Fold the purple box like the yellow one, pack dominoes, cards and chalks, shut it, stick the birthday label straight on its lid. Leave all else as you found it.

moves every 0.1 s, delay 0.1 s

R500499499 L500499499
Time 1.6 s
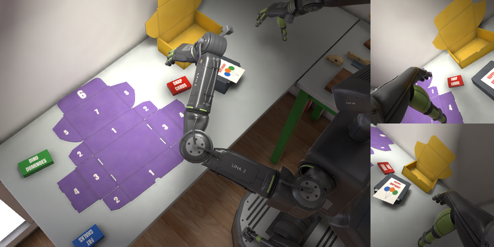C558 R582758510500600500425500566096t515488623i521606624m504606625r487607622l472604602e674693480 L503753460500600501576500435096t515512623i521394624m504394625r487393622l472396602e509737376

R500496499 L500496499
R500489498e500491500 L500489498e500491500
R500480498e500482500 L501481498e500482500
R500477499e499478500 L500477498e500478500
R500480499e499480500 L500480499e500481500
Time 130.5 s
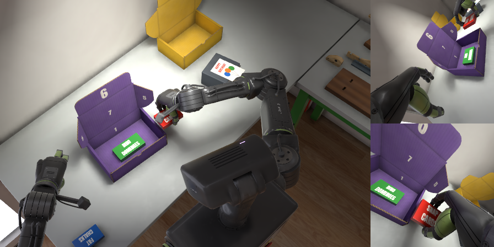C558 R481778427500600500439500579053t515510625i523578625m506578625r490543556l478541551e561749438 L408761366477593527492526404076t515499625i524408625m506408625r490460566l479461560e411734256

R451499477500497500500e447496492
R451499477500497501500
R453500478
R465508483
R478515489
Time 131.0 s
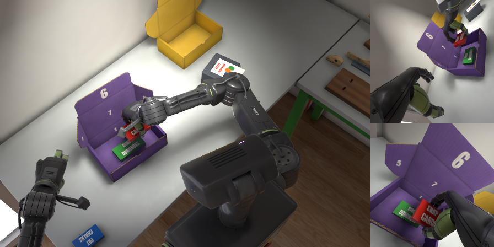C558 R456778416501600500435501576053t515510625i523578625m506578625r490543556l478541551e538748433 L408761365477593527492526404076t515499625i524408625m506408625r490460566l479461560e412734256

R491512495
R499504499
hold
hold
hold
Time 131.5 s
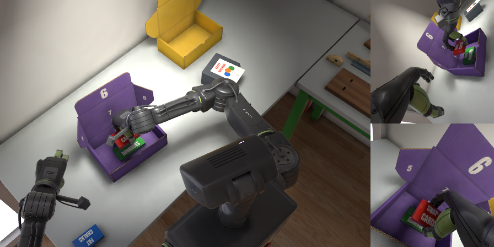C558 R450783413500600500435500576053t515510625i524578625m506578625r490543556l478541551e533751431 L408761366477593527492526404076t515499625i524408625m506408625r490460566l479461560e412734256

hold
hold
R502499501
hold
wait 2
R502512500
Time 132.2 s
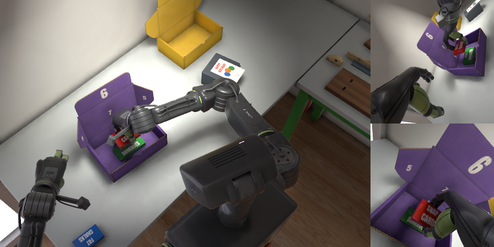C558 R450783413500600500435500576053t515510625i524578625m506578625r490543556l478541551e533751431 L408761365477593527492526404076t515499625i524408625m506408625r490460566l479461560e412734256

R502525500
R502530500
R501528500
R501525500500501500500t502514499l500501500e502510498
R501521500
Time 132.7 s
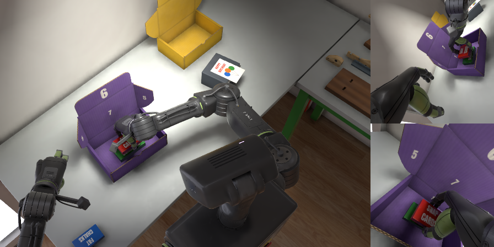C558 R451795413500600500435500576053t515510625i524578625m506578625r490543556l478541551e535758430 L408761365477593527492526404076t515499625i524408625m506408625r490460566l479461560e412734256

R501514500
R501507499t500511499i500495499m500495499
R501503500t500504500i500498500m500499500
Rt500499500i500501500m500501500
Rt500497500i500504500m500504500
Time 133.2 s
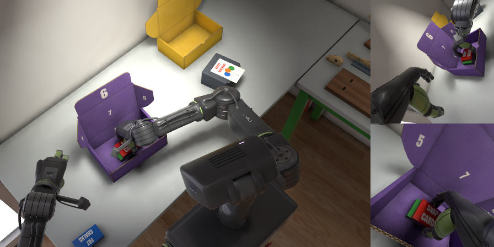C558 R450802413500600500436500577054t515509624i524578625m506578625r490543555l478542551e535760429 L408761365477593527492526404076t515499625i524408625m506408625r490460566l479461560e412734256

Rt500496500i500505500m500505500
Rt500488500i500516500m500517500r500498504l500499501
Rt500492500i500513500m500514500l501498505
Rt500497500m500508500r500498507l501498506
Rr500500504
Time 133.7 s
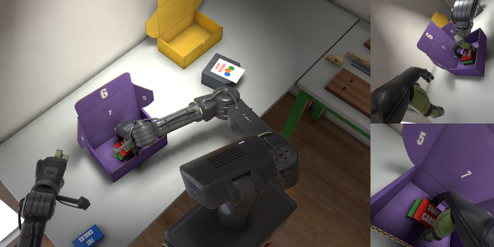C558 R450803413500600500436500577080t515498625i524593626m506593625r490541559l478541553e535760429 L408761365477593527492526404076t515499625i524408625m506408625r490460566l479461560e412734256

Rr500500502l500500503
Rr500500502
Rl500500502
Rr500500502
R501498500r500500502
R501492500l501499501
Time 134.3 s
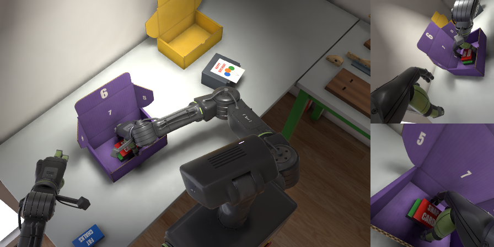C558 R450803413500600500436500577080t515499625i524594625m506594625r490541565l478540559e535760429 L408761365477593527492526404076t515499625i524408625m506408625r490460566l479461560e412734256

R501484499r500499501
R501474499
R502466500
R502463500
R501466500e494480502
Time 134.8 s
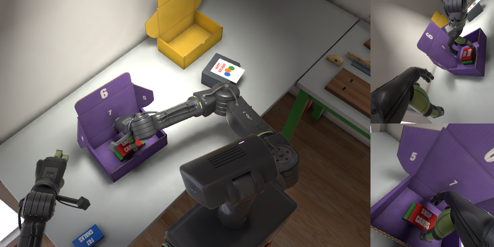C558 R451790413500600500436500577080t515499625i524594625m506594625r490540566l479539560e534756430 L408761365477593527492526404076t515499625i524408625m506408625r490460566l479461560e412734256

R501479500
R501492500
hold
hold
B499500500
B493501496
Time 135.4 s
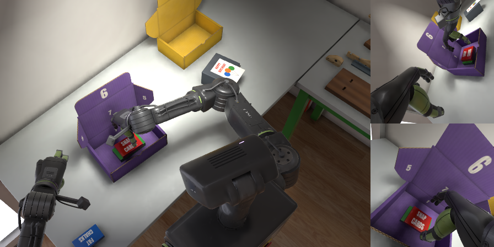C558 R450783413500600500436500577080t515499625i524594625m506594625r490540566l479539560e533751431 L408761365477593527492526404076t515499625i524408625m506408625r490460566l479461560e412734256

B484504491
B480505489
B487503493
hold
hold
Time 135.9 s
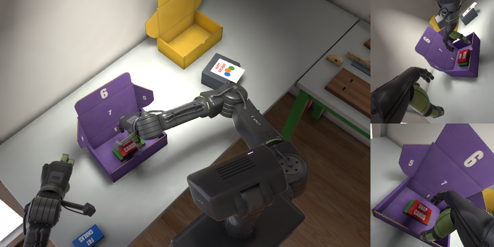C558 R457782408500600500438500578080t515499625i524594625m506594625r490540566l479539560e539750425 L413760361477593528490527404076t515499625i524408625m506408625r490460566l479461560e413734252

hold
hold
hold
hold
hold
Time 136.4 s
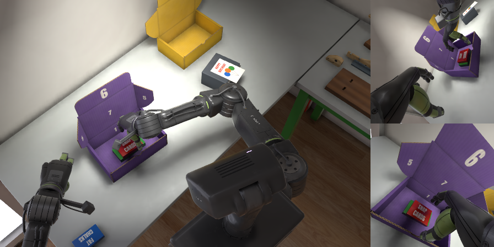C558 R456783410500600500438501578080t515499625i524594625m506594625r490540566l479539560e539751425 L412761363477593528490526404076t515499625i524408625m506408625r490460566l479461560e413734253

hold
R501476500501498500500 L505508488499496497500t500498500i500502500m500501500
R503453501503494501500 L510517475499492494500m500502500
R512447505506488502500 L511520470499486489500m500501500
R522456513508483503500 L511521471498482485500t500497500i500503500m500502500
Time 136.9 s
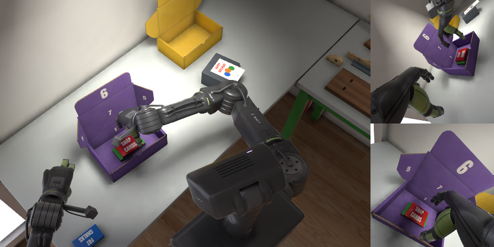C558 R456774410500600502435499576080t515499625i524594625m506594625r490540566l479539560e538746426 L414765358480595526497525403073t515497625i524409625m506409625r490460566l479461560e416735248

R533473523509481503500 L510522472497479483500t500500499i501500500m500500499
R541489531509481503500e564500516 L510521473496479483500t500501500i500499500m500500499
R545497533509481503500e573503511 L510520472496479483500m500499500
R546499532509481503500 L509521471497479483500
R545500532509481502500 L509522472497479483500
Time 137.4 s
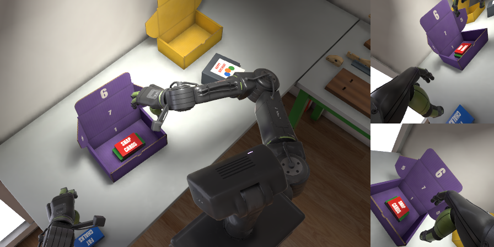C558 R473761423491598517414484548080t515499625i524594625m506594625r490540566l479539560e566742433 L420777342502598517539515409073t515497625i524410625m506410625r490460566l479461560e423736235

R545500533509481502500 L508524474497480485500
R545500533509481503500 L505525483498487490500
R543500533508482503500 L502523493499494495500
R535499528505489502500 L501514499
R524499521
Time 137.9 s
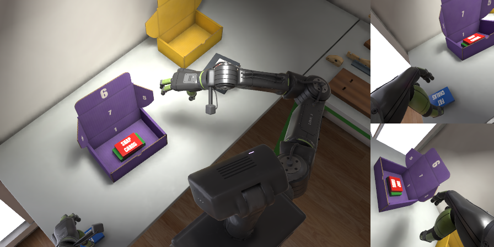C558 R497761441478594527404474512080t515499625i524594625m506594625r490540566l479539560e604743426 L424790331519597517565500424073t515497625i524410625m506409625r490460566l479461560e429735228

R512500511
hold
hold
hold
hold
L500500500
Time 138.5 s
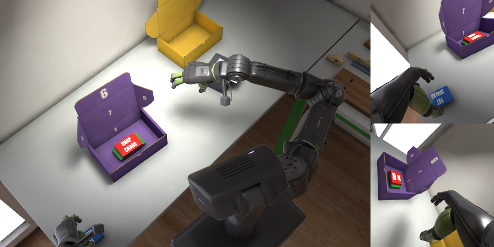C558 R504761446477593528404474509080t515499625i524594625m506594625r490540566l479539560e610742422 L424791331520597517565500424073t515497625i524410625m506409625r490460566l479461560e429735228

R499500500 L499500501
hold
R499500500
L499499500
hold
L500501500
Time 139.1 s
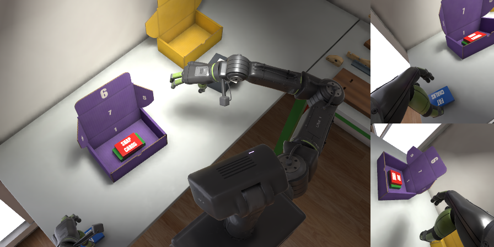C558 R503761446477593528404474509080t515499625i524594625m506594625r490540566l479539560e610742422 L423791331520597517565500424073t515497625i524410625m506409625r490460566l479461560e429735229

L500511500
L499522500
L499527500
L500526500
L500520500
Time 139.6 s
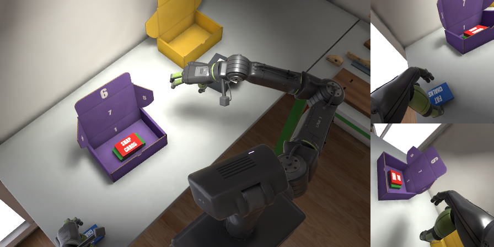C558 R503761446477593528404474509080t515499625i524594625m506594625r490540566l479539560e610742422 L423801331520597517565500424073t515497625i524410625m506409625r490460566l479461560e428735230

L500514500
L500507500
L500502500
hold
Lt500497499i500505500m500505500
hold
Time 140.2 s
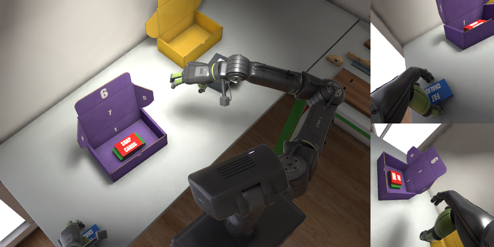C558 R503761446477593528404474509080t515499625i524594625m506594625r490540566l479539560e610742422 L423806331519597517565500424073t515497625i524410625m506409625r490460566l479461560e426736232

Lt500496500i500505500
Lt500494500i500505500m500505500
Lt500494500i500505500
Lt500495500i500505500m500505500
Lt500495500i500505500m500505500
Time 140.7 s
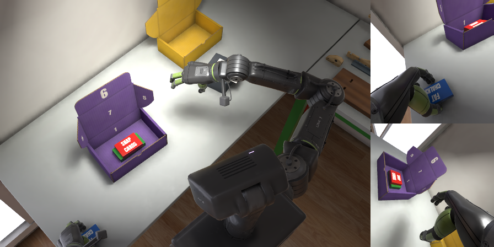C558 R503761446477593528404474509080t515499625i524594625m506594625r490540566l479539560e610742422 L423806331519597517565500424058t515490624i524418625m507415625r490460566l479461560e426736232

Lt500495500i500505500
Li500505500m500505500
Lt500501500i501500500
Li500499500m499504500
Lm499504501
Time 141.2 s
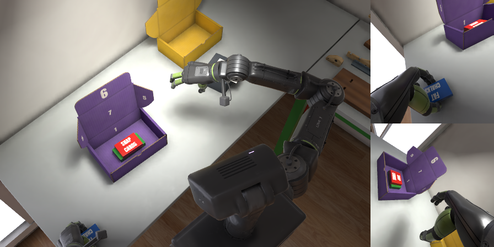C558 R503761446477593528404474509080t515499625i524594625m506594625r490540566l479539560e610742422 L423806331519597517565500424049t515486624i524423625m507421625r490460566l479461560e426736232

Lm500504501
Lm500505500
Lm500505500
Lt500497500i500501500m500501500
Lt500492500i500503500m500502500r500500499l500500499
Lt501487499i500506500m500505499r500500497l501500497
Lt500486498i499506499m499506498
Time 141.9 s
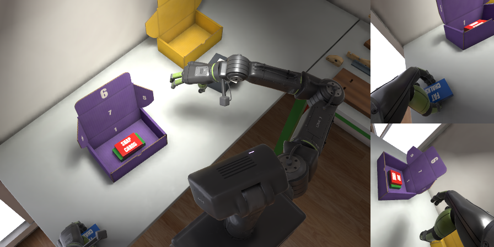C558 R503761446477593528404474509080t515499625i524594625m506594625r490540566l479539560e610742422 L423806331519597517565500424048t515486624i524423625m507424625r490460566l479461559e426736232

Lt500486498i499507499m499508498r500500497l501499497
Lm499509498r500500497l501500497
Lr500500497l500500498
Lr500500497l500500498
L500499500
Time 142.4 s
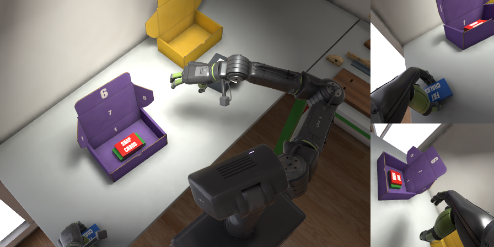C558 R503761446477593528404474509080t515499625i524594625m506594625r490540566l479539560e610742422 L423806331519597517565500424045t515485624i523424625m506424625r490460560l479461555e426736232

L500495500r500499497l500499498
L501488500
L501477500
L500467500m500508498r499499499l500499499
L500455501e506499492
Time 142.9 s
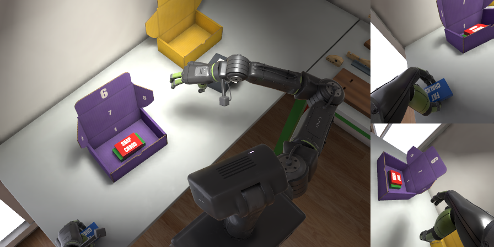C558 R503761446477593528404474509080t515499625i524594625m506594625r490540566l479539560e610742422 L423799331520597517565500424045t515485624i523424625m506425625r490459557l479460552e427735231

L501449503e503502496
L506454516r500498499l500499499
L510464531
L514481544
L515493551
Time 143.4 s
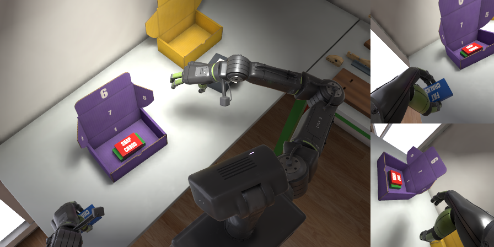C558 R503761446477593528404474509080t515499625i524594625m506594625r490540566l479539560e610742422 L426777340520597517565500424045t515485624i523424625m506425625r490457556l478458551e423736235

L517499553
L517499553
L517499553e482499567
L518499552500501501500e489497565
L518498552e495499563
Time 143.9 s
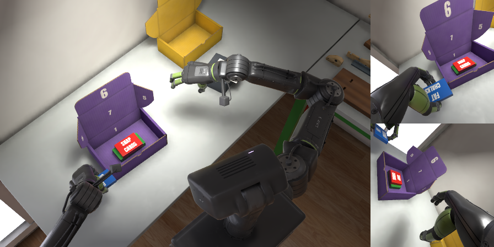C558 R503761447477593528404474509080t515499625i524594625m506594625r490540566l479539560e610742422 L435777369520597516565499424045t515485624i523424625m506425625r490457556l478458551e408737270

L517499552e501500562
L517499552e505499558
L518499551
L518498551
L517500550
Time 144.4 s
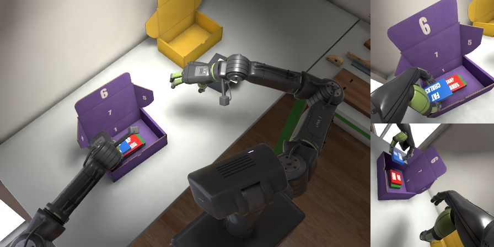C558 R503761447477593528404474509080t515499625i524594625m506594625r490540566l479539560e610742422 L444777398520597515564499423045t515485624i523424625m506425625r490457556l478458551e410736303

L512508538
L507516523
L503512509
hold
L499499498
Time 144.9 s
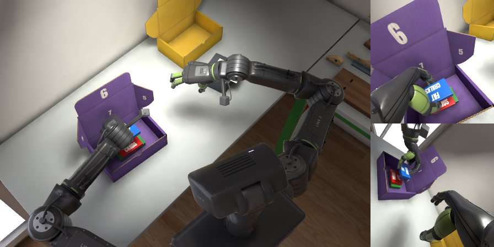C558 R503761447477593528404474509080t515499625i524594625m506594625r490540566l479539560e610742422 L449782413520597516564499423045t515485624i523424625m506425625r490457556l478458551e416739321

L499499498501500500500
hold
L500501499
L500514499e501505501
L500528499e501513500
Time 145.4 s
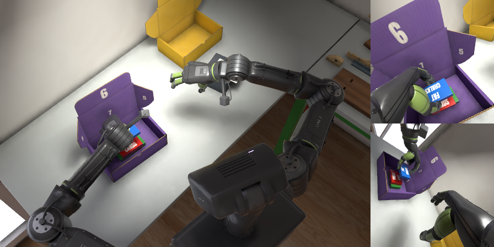C558 R503761447477593528404474509080t515499625i524594625m506594625r490540566l479539560e610742422 L449784413520597516564500423045t515485624i523424625m506425625r490457556l478458551e416740320

L500531498e501516499
L500526498e501514499
L499515499
L500508499t499490499i500505499m500506499
Lt500496500i500502500m500502500
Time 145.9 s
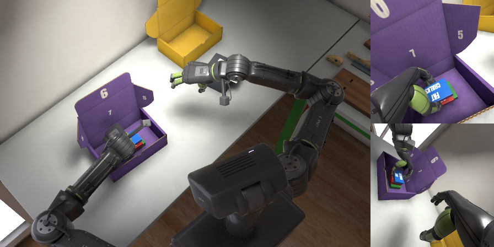C558 R503761447477593528404474509080t515499625i524594625m506594625r490540566l479539560e610742422 L449796413520597517564500423045t515485624i523425625m506425625r490457556l478458551e417746320

Lt500501500i500499500m500499500
L500503499t500503500i500496500m500497500
Lt500504500i500494500m500495500
Lt500513500i500486500m500486500r500502503l500502504
L500499498t500514500i500489500l500501503
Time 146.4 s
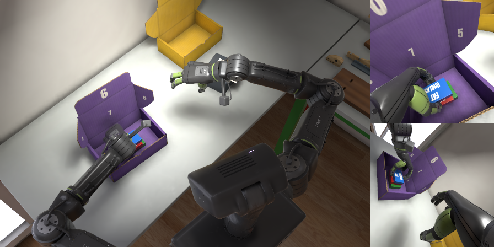C558 R503761447477593528404474509080t515499625i524594625m506594625r490540566l479539560e610742422 L449797413520597516564500423060t515492625i524416626m506417625r490457557l478459552e417747320

Lt500509500r500502506l501502505
Lt500500499m500498500l501500503
Lt500497500l500500503
Lt500497500r500500502l500500502
Lr500500502
Lr500500502l501500501
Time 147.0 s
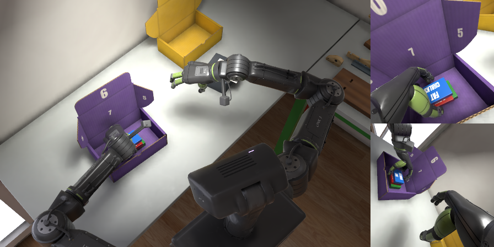C558 R503761447477593528404474509080t515499625i524594625m506594625r490540566l479539560e610742422 L449797413520597516564500423073t515497624i524410625m506409625r490460564l478460558e417747320

Lr500500502l501500501
hold
L500499498r500500501l500501501
L500499497
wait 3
R500477498t500511500i500488500m500488500 L500491499
